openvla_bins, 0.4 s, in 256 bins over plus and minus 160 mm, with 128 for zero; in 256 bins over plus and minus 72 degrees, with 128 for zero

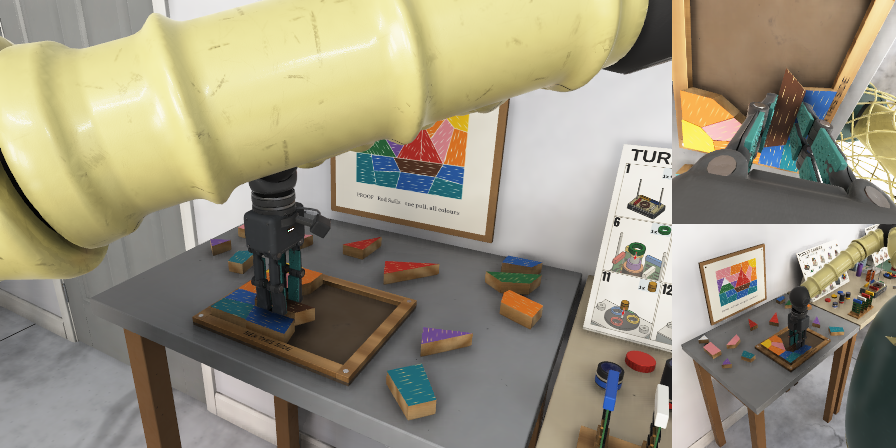R -89 111 791, 1 92 39, -52 34 -78, 29. Base. Camera 455, -1 -93 -38

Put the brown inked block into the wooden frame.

128 131 130 128 128 128 52 128 128 128
